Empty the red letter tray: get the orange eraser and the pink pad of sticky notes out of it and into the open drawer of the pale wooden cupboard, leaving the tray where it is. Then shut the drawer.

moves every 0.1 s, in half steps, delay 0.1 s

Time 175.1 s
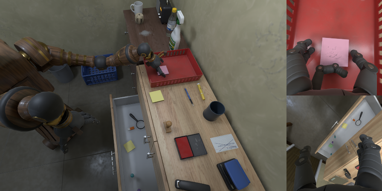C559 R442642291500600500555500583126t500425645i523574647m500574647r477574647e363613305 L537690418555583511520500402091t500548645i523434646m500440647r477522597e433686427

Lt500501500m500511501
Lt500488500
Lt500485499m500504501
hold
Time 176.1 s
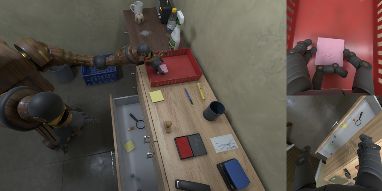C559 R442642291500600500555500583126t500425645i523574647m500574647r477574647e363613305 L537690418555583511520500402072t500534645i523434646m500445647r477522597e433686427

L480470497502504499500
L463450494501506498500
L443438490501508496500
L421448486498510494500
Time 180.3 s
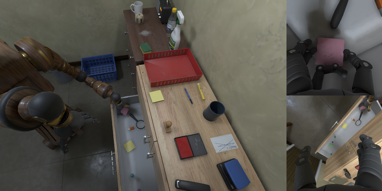C559 R442642291500600500555500583126t500425645i523574647m500574647r477574647e363613305 L460808393516598493460500408071t500534645i523434646m500445647r477522597e377737438

L500510500
L500510500
L500510500
L500510500
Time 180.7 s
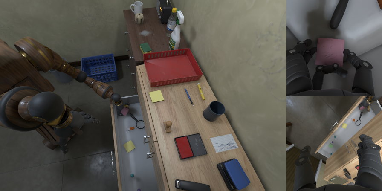C559 R442642291500600500555500583126t500425645i523574647m500574647r477574647e363613305 L461811393516598493460500408071t500534645i523434646m500445647r477522597e377737436

L500510500
L498510501
L498510501
L498510501
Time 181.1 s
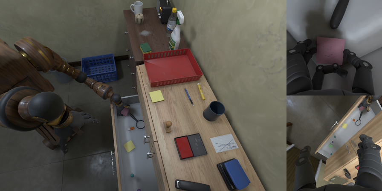C559 R442642291500600500555500583126t500425645i523574647m500574647r477574647e363613305 L461813393516598493460500408071t500534645i523434646m500445647r477522597e377738436

L500510500
L500510500
L500498500
hold
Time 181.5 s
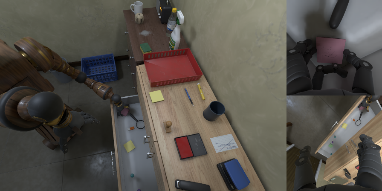C559 R442642291500600500555500583126t500425645i523574647m500574647r477574647e363613305 L461814393516598493460500408071t500534645i523434646m500445647r477522597e377738435

hold
hold
hold
hold
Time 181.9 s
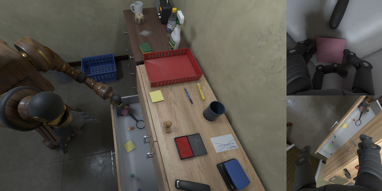C559 R442642291500600500555500583126t500425645i523574647m500574647r477574647e363613305 L461814393516598493460500408071t500534645i523434646m500445647r477522597e377738435

Lt500513500m500495500
Lt500519500m500494500
Lt500519500m500493499
Lt500516499m500493499
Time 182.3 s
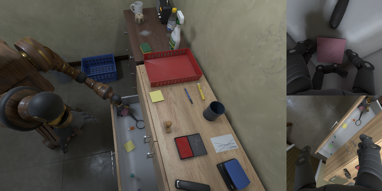C559 R442642291500600500555500583126t500425645i523574647m500574647r477574647e363613305 L461814393516598493460500408089t500548645i523434646m500440647r477522597e377738435

Lt500504499m500494499
Lt500499500
Lt500496500
hold
hold
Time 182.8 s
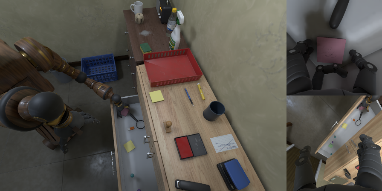C559 R442642291500600500555500583126t500425645i523574647m500574647r477574647e363613305 L461814393516598493460500408098t500551645i523434646m500435647r477522597e377738435

L508486498496500495500
L517468493493500490500t500499500
L522446489490498482500
L525428486487498477500
L516410485485498471500
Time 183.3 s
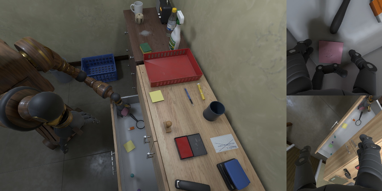C559 R442642291500600500555500583126t500425645i523574647m500574647r477574647e363613305 L464807391524596489461499408097t500550645i523434646m500435647r477522597e376737439

L498400486485496471500
L478400490488496474500
L463402494491494478500
L446410495492494481500
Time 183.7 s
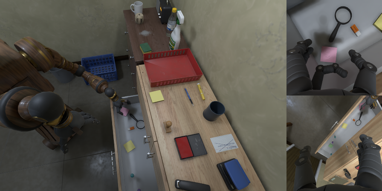C559 R442642291500600500555500583126t500425645i523574647m500574647r477574647e363613305 L463783388546587480463498407097t500550645i523434646m500435647r477522597e368733455

L432420495493496483500
L417436495496496487500
L406454492499496490500
L399476488502496491500
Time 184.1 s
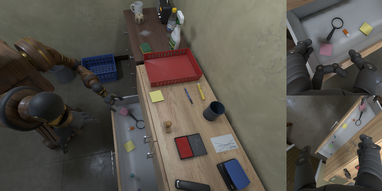C559 R442642291500600500555500583126t500425645i523574647m500574647r477574647e363613305 L447767387557580479466499406097t500550645i523434646m500435647r477522597e355730463

L396496487502498491500
L401514490500498492500
L408530492500498494500
L424552495498500492500
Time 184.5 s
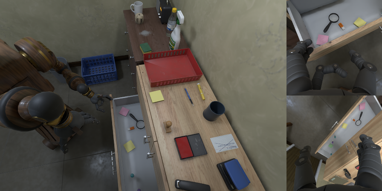C559 R442642291500600500555500583126t500425645i523574647m500574647r477574647e363613305 L427766384561576480468501405097t500550645i523434646m500435647r477522597e328733453

L444572500497502490500
L468576503496504493500
L492570507494504493500
L504554507496504495500
